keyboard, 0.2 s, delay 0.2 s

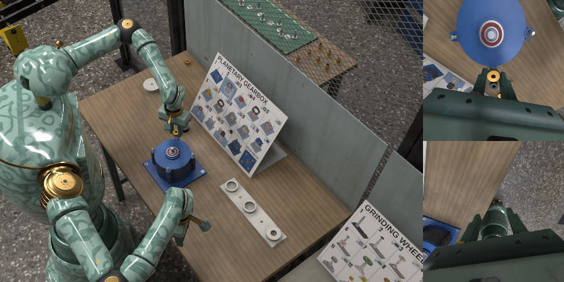R -94 1339 644, 0 100 1, -24 1 -97, 55. L -136 1367 1080, -1 100 1, -91 -1 42, 27. Base. Camera 1511, 0 80 60, 100 0 0

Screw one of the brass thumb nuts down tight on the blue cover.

L> a1 f7 x14
